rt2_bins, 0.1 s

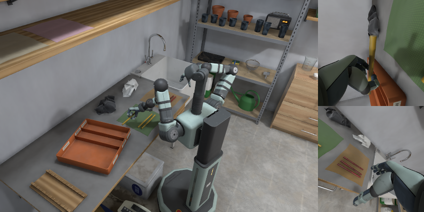R 363 -216 1105, 0 0 -100, 100 0 0, 81, tips 13 -10 103, 18 89 104, 3 90 105, -11 90 102. L 448 262 943, -7 63 -78, -94 -30 -16, 2, tips 15 -27 90, 16 -46 91, 5 -38 54, -9 -36 48. Base. Camera -598 920 2039, 58 -53 -62, -65 -76 3

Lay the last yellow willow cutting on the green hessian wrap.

0 128 127 128 128 128 128 0 128 128 128 128 128 128 128 128 128 128 128 128 128 127 128 128 128 128 255 128 128 128 128 128 128 128 128 128 128 128 128 119 109 127
